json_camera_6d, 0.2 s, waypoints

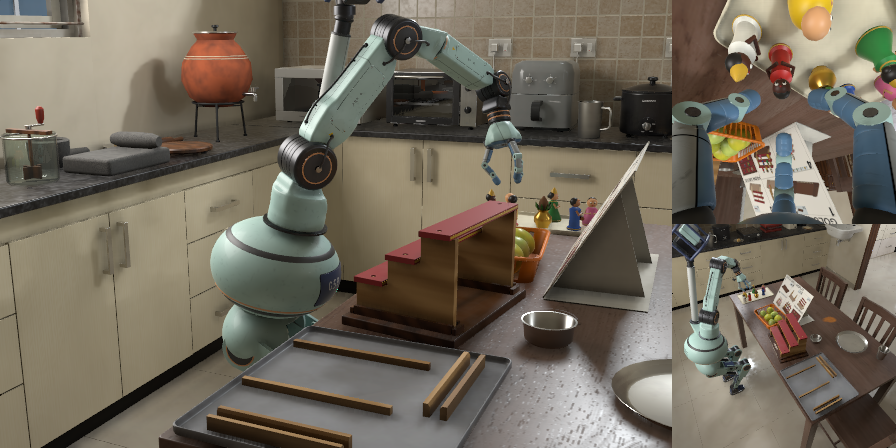R 463 -123 2108, 15 98 -14, 95 -18 -24, 52, tips 0 -34 146, 29 17 147, -29 17 147. Base. Camera 1261, -1 -97 -24
{"arm": {"position": [0.463, -0.123, 2.108], "rotation": [0.257, 0.096, 0.962, 0.955, -0.179, -0.237], "gripper": 0.052, "thumb": [0.000, -0.034, 0.146], "index": [0.029, 0.017, 0.147], "middle": [-0.029, 0.017, 0.147]}, "base": [0.000, 0.000, 0.000]}

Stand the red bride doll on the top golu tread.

{"arm": {"position": [0.460, -0.114, 2.108], "rotation": [0.063, 0.120, 0.991, 0.983, -0.182, -0.040], "gripper": 0.051, "thumb": [0.000, -0.034, 0.146], "index": [0.029, 0.017, 0.146], "middle": [-0.029, 0.017, 0.146]}, "base": [0.000, 0.000, 0.000]}
